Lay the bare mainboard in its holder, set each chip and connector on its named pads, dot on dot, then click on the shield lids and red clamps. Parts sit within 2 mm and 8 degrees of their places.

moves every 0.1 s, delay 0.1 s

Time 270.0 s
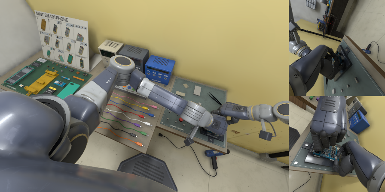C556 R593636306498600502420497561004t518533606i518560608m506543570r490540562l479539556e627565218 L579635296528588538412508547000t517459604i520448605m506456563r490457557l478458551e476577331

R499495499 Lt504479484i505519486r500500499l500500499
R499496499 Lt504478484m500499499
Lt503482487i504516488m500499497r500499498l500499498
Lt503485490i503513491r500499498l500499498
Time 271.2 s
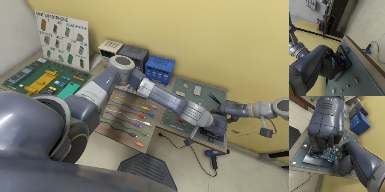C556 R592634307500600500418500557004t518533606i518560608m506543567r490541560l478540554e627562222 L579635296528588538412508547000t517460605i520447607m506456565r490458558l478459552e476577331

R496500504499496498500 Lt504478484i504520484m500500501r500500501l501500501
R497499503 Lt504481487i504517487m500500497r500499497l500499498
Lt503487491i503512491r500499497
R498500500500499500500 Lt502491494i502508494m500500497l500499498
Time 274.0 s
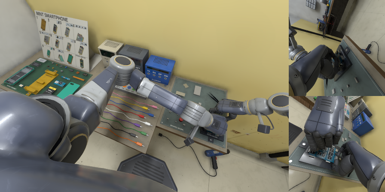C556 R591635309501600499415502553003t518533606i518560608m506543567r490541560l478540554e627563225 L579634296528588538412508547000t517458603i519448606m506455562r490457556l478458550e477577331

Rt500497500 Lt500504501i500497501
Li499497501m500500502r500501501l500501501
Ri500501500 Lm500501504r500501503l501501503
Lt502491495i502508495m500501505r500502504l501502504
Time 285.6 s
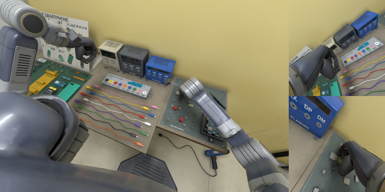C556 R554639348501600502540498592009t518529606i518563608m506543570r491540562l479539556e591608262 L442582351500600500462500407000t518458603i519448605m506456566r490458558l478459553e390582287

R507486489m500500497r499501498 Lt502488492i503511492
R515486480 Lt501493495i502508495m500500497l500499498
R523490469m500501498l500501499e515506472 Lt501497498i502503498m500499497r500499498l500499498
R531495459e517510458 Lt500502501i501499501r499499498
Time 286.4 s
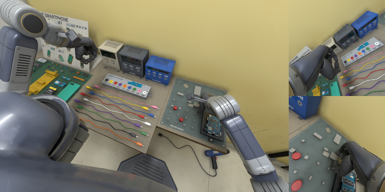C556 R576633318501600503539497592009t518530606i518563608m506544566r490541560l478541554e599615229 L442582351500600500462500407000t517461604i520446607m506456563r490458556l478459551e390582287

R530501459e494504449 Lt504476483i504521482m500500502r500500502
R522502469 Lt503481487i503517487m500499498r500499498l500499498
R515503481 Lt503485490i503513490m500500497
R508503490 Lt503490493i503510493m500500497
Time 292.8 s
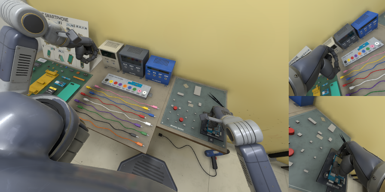C556 R582635306503600507538493592015t517526607i517568608m506544574r490540566l478539560e593619210 L442582351500600500462500407000t517461604i520446607m507455561r490456555l478457549e390582287

R501499500 Lt501494497i501506497m500501506r500502504l501502504
R501500500 Lt503483490i503515489r500501503
Lt504477483i504521482m500500501r500500501l500500501
Lt504481487i503517487m500500497r499499498l500499498
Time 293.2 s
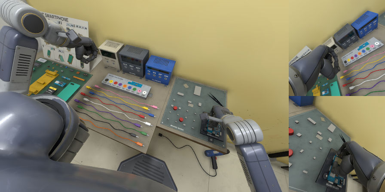C556 R582635307503600507538493592015t517526607i517568608m506544574r490540566l478539560e593619211 L442582351500600500462500407000t516458603i519448605m507456566r490458559l478459553e390582287

Lt504485490i504513490
Lt503490493i503510493m500500497r500499498
R499498498 Lt502494496i502506496m500500497r500499498l500499498
R500496498 Lt501499499i501501499r500499498
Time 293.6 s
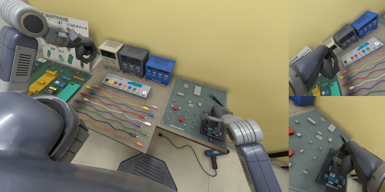C556 R582635306503600507538493592015t517526607i517568608m506544574r490540566l478539560e593619211 L442582351500600500462500407000t517458604i520448606m507456562r490457556l478458551e390582287

R504494497 Lt501503501i500497501m500499498r500499498l500499498
R509493495499500500500 Lt500503501m500499501r500500501l500500501
R512494494 Li499498501m500500504r500501503l501501503
R512495494499500501500 Lt501495497i501506497m499501506r500502504l501502504
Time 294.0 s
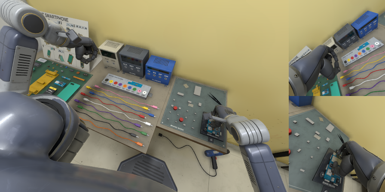C556 R585632305503600506538494592015t517526607i517568608m506544574r490540566l478539560e595618210 L442582351500600500462500407000t517461604i520446607m507455562r490457556l478458551e390582287

R509497495 Lt503484490i503515490
Lt504477483i504521483m500500501r500500501l501501501
Lt503481487i503517487m500500497r500499497l500499498
Lt503485490i504513490r500499497l500499498
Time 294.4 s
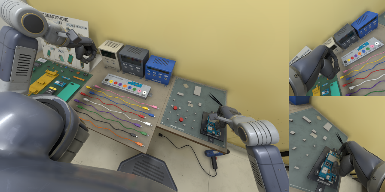C556 R587632304502600505538495592015t517526607i517568608m506544574r490540566l478539560e596617209 L442582351500600500462500407000t517458604i519448606m506456565r490458558l479459553e390582287

Lt503490493i503509493m500500497l500499498
Lt502494496i502505496m500499497r500499498l500499498
Lt501499499i501501499r499499498
R500500499 Lt500504501i500497501m500499498r499499498l500499498
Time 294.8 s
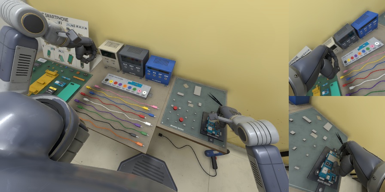C556 R587632304502600505538495592015t517526607i517568608m506544574r490540566l478539560e596617209 L442582351500600500462500407000t517458604i521448606m506455561r490456555l478458550e390582287

Lt500504501i499497502m500500501r500500501l500500501
R500500499 Lm500501504r500501503l501501503
Lt501494497i501505497m500501506r500502505l501502504
Lt503483490i503515489
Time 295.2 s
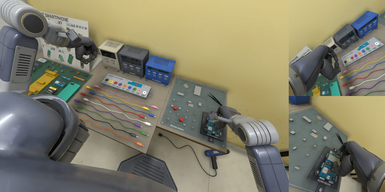C556 R587632304502600505538495592015t517526607i517568608m506544574r490540566l478539560e596617209 L442582351500600500462500407000t517461604i521446607m506456564r490457557l478459552e390582287

R499500499 Lt504476483i504521482m500500501r500500501
R497500500 Lt504481487i504517487m500500497r500499497l500499498
R494500502 Lt503486490i504514490r500499497
R490500503501500499500 Lt503490493i503510493m500500497
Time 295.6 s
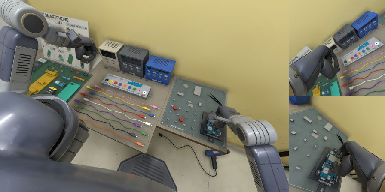C556 R586632305502600505538495592015t517526607i517568608m506544574r490540566l478539560e595617210 L442582351500600500462500407000t517458603i519448606m506456564r490457557l478458552e390582287

R489502503e499502504 Lt502495496i502506496m500499497r500499498l500499498
R491504502501500500500e498501502 Lt501499499i501501499r500499498
R494505501501500500500e497502500 Lt500504501i500497501m500499498r500499498l500499498
R497504500 Li498497502m500500501r500500501l501501501
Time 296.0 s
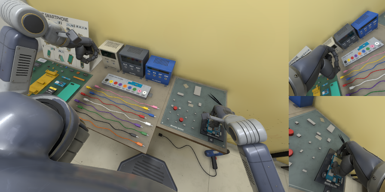C556 R582634306503600507538493592015t517526607i517568608m506544574r490540566l478539560e594618211 L442582351500600500462500407000t517459603i521447606m506455561r490456555l478457549e390582287

R499503500 Lm500501504r500501503l501502503
Lt501494497i501506497m500501506r500502504l501502504
Lt503483490i503515489
Lt504476483i504521482m500500501r500500501
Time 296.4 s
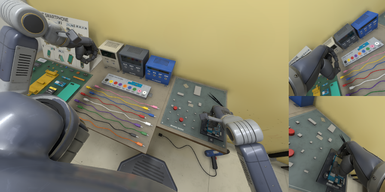C556 R582635306503600507538493592015t517526607i517568608m506544574r490540566l478539560e594619211 L442582351500600500462500407000t517459603i521448605m506456566r490458558l478459553e390582287

Lt504481487i504517487m500500497r500499498l500499498
Lt504485490i504514490
R501501498 Lt503490493i503510493m500500497r500499498
R501502498 Lt502494496i502506496m500499497r500499498l500499498
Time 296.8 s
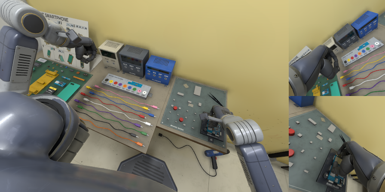C556 R582635306503600507538493592015t517526607i517568608m506544574r490540566l478539560e594618211 L442582351500600500462500407000t517458604i519448606m506456563r490457557l478459551e390582287

Lt501499499i501501499r500499498
R500501499 Lt500504501i500497501m500499498r499499498l500499498
Lm500500501r499500500l501500501
Li499498501m500501504r500501503l501501503
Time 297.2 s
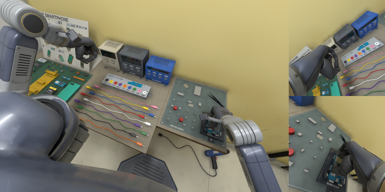C556 R582635306503600507538493592015t517526607i517568608m506544574r490540566l478539560e593619210 L442582351500600500462500407000t517461604i520446607m506455561r490456555l478457549e390582287

Lt501494497i501506497m500501506r500502504l501502504
Lt503483490i503515490
Lt504476483i504521483m500500501
Lt504481487i503517487m500500497r500499497l500499498
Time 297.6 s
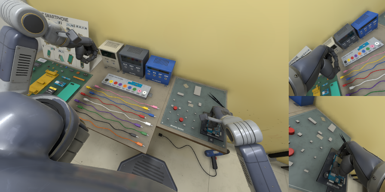C556 R582635306503600507538493592015t517526607i517568608m506544574r490540566l478539560e593619210 L442582351500600500462500407000t517458603i519448606m506456566r490458559l478460553e390582287

R501500500 Lt504486491i504513491r500499497
Lt503490494i503510494m500500497
R501499500 Lt502495496i502505496m500499497r500499498l500499498
Lt501500499i501501499r500499498
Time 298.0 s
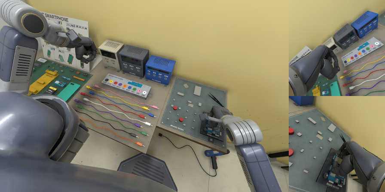C556 R582635307503600507538493592015t517526607i517568608m506544574r490540566l478539560e594619211 L442582351500600500462500407000t517458604i520448606m507455562r490457556l478458551e390582287

R500500500 Lt501504501i500497501m500499498r500499498l500499498
R500500500 Lm500500501r500500501l501500501
Lt500502501m500501504r500501503l501501503
Lt501494497i501506497m500501506r500502505l501502504
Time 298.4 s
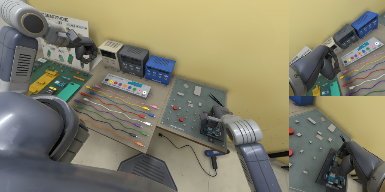C556 R582635307503600507538493592015t517526607i517568608m506544574r490540566l478539560e594619211 L442582351500600500462500407000t517461604i520446607m507455562r490457556l478458551e390582287

Lt502483490i503515490
R500499498 Lt504477483i505521483m500500501r500500501
R500497498 Lt504481487i504517487m500500497r500499497l500499498
R501495498 Lt503485490i504514490r500499497
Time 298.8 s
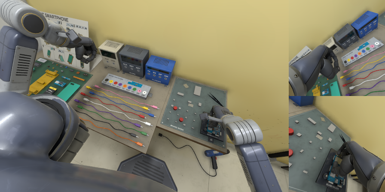C556 R582635307503600507538493592015t517526607i517568608m506544574r490540566l478539560e594619211 L442582351500600500462500407000t517458604i519448606m507456565r490458558l478459553e390582287

R506494497 Lt502489493i503510493m500500497
R511493494499500500500 Lt502494496i502506496m500499497r500499498l500499498
R512494493 Lt501499499i501501499r500499498
R511496494499500501500 Lt500503501i500497501m500499497r500499498l500499498
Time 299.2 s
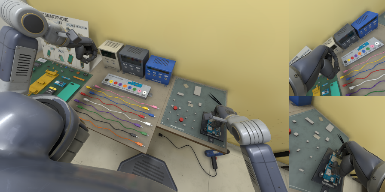C556 R586632305503600506538494592015t517526607i517568608m506544574r490540566l478539560e595617210 L442582351500600500462500407000t518458604i522449606m507455561r490456555l478458550e390582287

R506498496 Lm500500501r500500501l501500501
Lt500503501m500501504r500501503l501501503
Lt501494497i501506497m500501506r500502504l501502504
R500500499 Lt503484490i503515490
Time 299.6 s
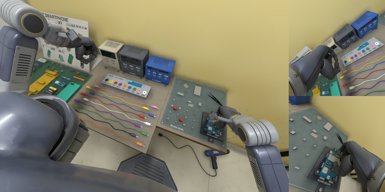C556 R587632304502600505538495592015t517526607i517568608m506544574r490540566l478539560e596617209 L442582351500600500462500407000t518460604i521447606m507455564r490457557l478459552e390582287

Rt500505500i501495500 Lt504477483i504521483m500500501
Lt503481486i503517486m500500497r499499498l500499498
Ri501494500 Lt504485490i504513490
Rt500502500i500494500 Lt503490493i503510493r500499498
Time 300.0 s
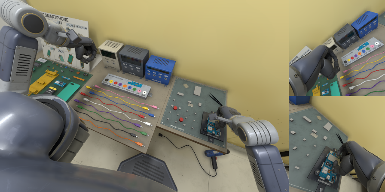C556 R587632304502600505538495592008t517530607i518563608m506544574r490540566l478539560e596617209 L442582351500600500462500407000t517458604i519448606m507455563r490457557l478459551e390582287

Ri500494500 Lt502494496i502506496m500499497r500499498l500499498
Rt500502500i500494500 Lt501499499i501501499r500499498
Rt500503499i501494499 Lt500504501i500497501m500499497r500499498l500499498
Rt500504499i501494499 Lm500500502r500500501l500500501
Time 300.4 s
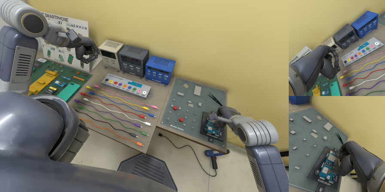C556 R587632304502600505538495592002t517533607i519556608m506544574r490540566l478539560e596617209 L442582351500600500462500407000t517459604i521447606m507454560r490456555l478457549e390582287

Rt500504500 Li499498501m500501504r500501503l501501503
Rt500504500i500497500 Lt501494497i501505497m500501506r500502504l501502504
Lt503483490i503515490m500501504
Rt500503500 Lt504476483i504521483m500500501r500500501
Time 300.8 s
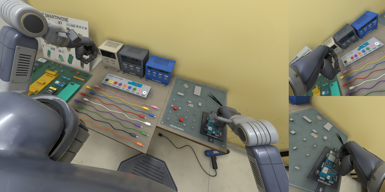C556 R587632304502600505538495592000t517537606i519552608m506544574r490540566l478539560e596617209 L442582351500600500462500407000t517458603i521448605m507456566r490458558l478459553e390582287

R500501499t500504500 Lt504481487i504517487m500500497r500499498l500499498
R501504499t500504500 Lt504485490i504514490
R501507499t500505500 Lt503490493i503510493m500500497r500499498
R500508499t501502498i501497498m500500499r500500499l501500499 Lt502495496i502506496m500499497r500499498l500499498
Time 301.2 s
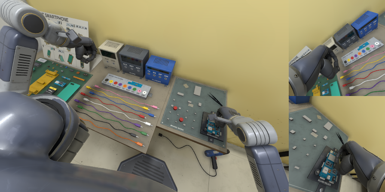C556 R587634304502600505538495592000t517540607i519552608m506544574r490540566l478539560e595617208 L442582351500600500462500407000t517458604i519448606m507456563r490457557l478458551e390582287

R500507499m500500497r500500498l501501498 Lt501499499i501501499r500499498
R500507499r500500497l501500497 Lt501504501i500497501m500499498r499499498l500499498
R500508499t500503498i500496498m500500497r500500497l500500498 Lt500504501i498497502m500500502r499500500l501500501
R500512499t502514492i502488492m500500498r500501498l500501498 Lt500503501m500501504r500501503l501501503
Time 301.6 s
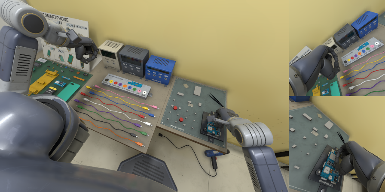C556 R588636304502600506538494592000t517540605i520551607m506544571r490540563l479539557e594618207 L442582351500600500462500407000t518461604i520446607m507454561r490456555l478457549e390582287

R500514499t504522486i505480486m500500497r500501498l500501498 Lt501494497i501506497m500501506r500502504l501502504
R501515499t504525483i505478483m500500497r500500497l501501498 Lt503483490i503515489
Rt505525483m500500497r500500497l500501498 Lt504476483i504521482m500500501
R501514499m500500497l500501498 Lt503481487i503517487m500500497r500499497l500499498
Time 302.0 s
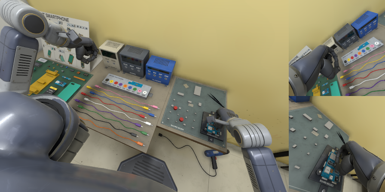C556 R588636305503600507538493592000t517541604i520551605m507544567r490540560l479541554e594618207 L442582351500600500462500407000t517458603i519448606m507456566r490458559l478459553e391582288

R501511499m500500497r500501497l500500498 Lt503485490i504513490r500499497
R501506500m500500497l500501498 Lt502490493i503510493m500500497
R501500500m500501498l500501498 Lt502494496i502506496m500499497r500499498l500499498
R501492500m500501498r500501499 Lt501499499i501501499r500499498
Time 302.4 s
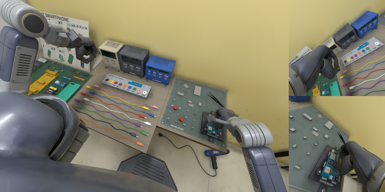C556 R587636304502600505538494592000t517541606i520550607m507544564r490541557l478542552e594618207 L442582351500600500462500407000t517458604i520448606m507455562r490457556l478458551e390582287

R503486502t505524481 Lt500504501i500497501m500499498r500499498l500499498
R507482505t505523483i505479483r499501499 Lm500500501r500500501l501501501
R509483509t505522483i505480483r499501499 Li499498501m500501504r500501503l501502503
R508488509t504521484i504481484m500500501 Lt501494497i501506497m500502506r500502505l501502504
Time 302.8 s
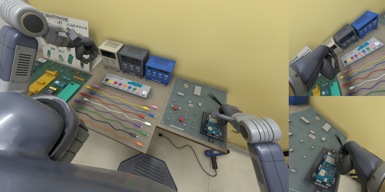C556 R590629307502600505538495592000t517541606i519550607m507545562r490542556l478542551e598616213 L442581351500600500462500407000t517462604i520446607m507455562r490457556l478459551e390582287

R507493507t504519486i504483486r500501500l500499501 Lt503483490i503515490l501501503
Rt504520485i504482485m500500502r500500501 Lt504476483i504521483m500500501r500500501l500500501
Rm500500501 Lt503481487i503517487m500500497r500499497l500499498
Rt503517488i504485488m500501497r500501498l500501498 Lt504485490i504514490r500499497
